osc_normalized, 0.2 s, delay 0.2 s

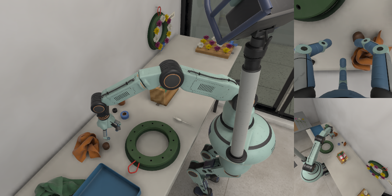R 529 387 947, 6 -5 -100, 58 81 0, 59, tips 0 -37 146, 32 19 147, -32 19 146. Base. Camera -47 774 1805, 43 -57 -69, -84 -53 -9

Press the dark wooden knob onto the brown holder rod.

[0.000, 0.000, 0.000, 0.000, 0.000, 0.000, 0.17, 0.000, 0.000, 0.000, 0.000, 0.000, 0.000, 0.000, 0.000, 0.000, 0.027, 0.106, 0.000]
